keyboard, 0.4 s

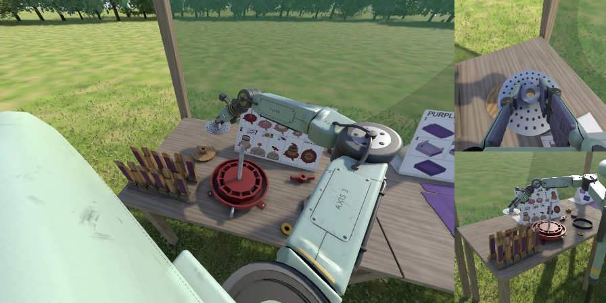R -48 418 646, -53 71 47, 66 0 75, 31. Base. Camera 1352, 0 70 72, 100 0 0

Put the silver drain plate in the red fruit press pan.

> d29 r59 s70 q3 x5
